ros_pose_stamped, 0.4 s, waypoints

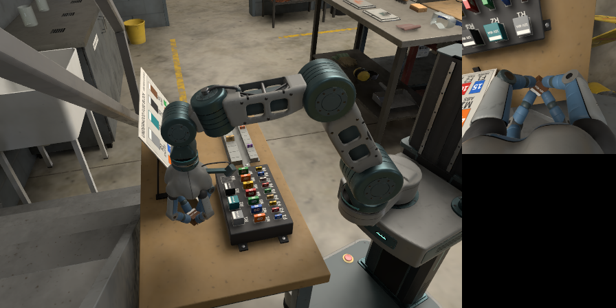R 611 -122 120, 1 0 -100, 95 32 1, 22, tips 0 -21 155, 21 0 155, 0 20 154, -20 0 155. Base. Camera 760 437 745, -33 -71 -62, -89 46 -5
pose: {position: {x: 0.6107, y: -0.1218, z: 0.1202}, orientation: {x: 0.583, y: 0.812, z: 0.002, w: 0.005}}
gripper: {position: 0.0216}
thumb: {thumb_x: 0.0000, thumb_y: -0.0208, thumb_z: 0.1546}
index: {index_x: 0.0210, index_y: 0.0000, index_z: 0.1546}
middle: {middle_x: 0.0000, middle_y: 0.0198, middle_z: 0.1544}
ring: {ring_x: -0.0196, ring_y: 0.0000, ring_z: 0.1546}
base: {forward: 0.0000, left: 0.0000, turn_left: 0.000}

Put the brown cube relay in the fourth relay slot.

pose: {position: {x: 0.5372, y: -0.1883, z: 0.1207}, orientation: {x: 0.360, y: 0.933, z: 0.006, w: 0.006}}
gripper: {position: 0.0066}
thumb: {thumb_x: 0.0000, thumb_y: -0.0023, thumb_z: 0.1446}
index: {index_x: -0.0077, index_y: 0.0000, index_z: 0.1367}
middle: {middle_x: 0.0000, middle_y: -0.0081, middle_z: 0.1370}
ring: {ring_x: 0.0090, ring_y: 0.0000, ring_z: 0.1364}
